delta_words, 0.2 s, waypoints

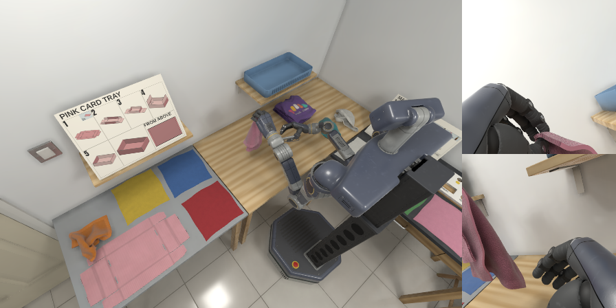R 340 1035 872, -75 48 -46, -63 -27 73, 43, tips 15 18 125, 21 76 126, 4 76 126, -12 77 122, -27 79 109. L 160 824 812, -30 52 80, 30 85 -43, 2, tips 14 -43 121, 21 -59 125, 4 -60 125, -13 -56 122, -28 -57 109. Base. Camera 1225, 2 81 58, 100 -2 0

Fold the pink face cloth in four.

R left 20 down 3 near 9 tipnear 5 cw 5 tipleft 2 close 2t500501500i500500500m500499500r500500500l500500500 L near 1 ccw 2 close 2t503492497i499507498m500503498r500501500l500500500
